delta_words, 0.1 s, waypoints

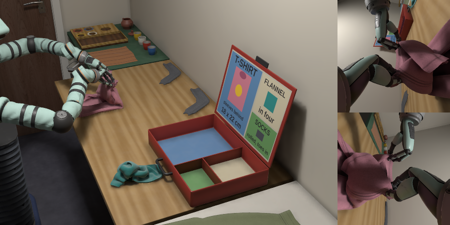R -296 965 1915, 60 76 24, 10 -37 92, 1, tips 13 27 104, 18 40 105, 3 41 106. L -338 961 2017, 60 76 25, -70 34 62, 0, tips 13 -29 105, 18 -42 105, 3 -41 106. Base. Camera 1882, -1 51 86, 100 2 0

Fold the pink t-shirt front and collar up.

R left 18 down 16 near 8 tipaway 0 close 1t505539478i496474484m502485490 L left 18 down 17 near 7 tipaway 0t506459475i496527483m502515491 B500500500
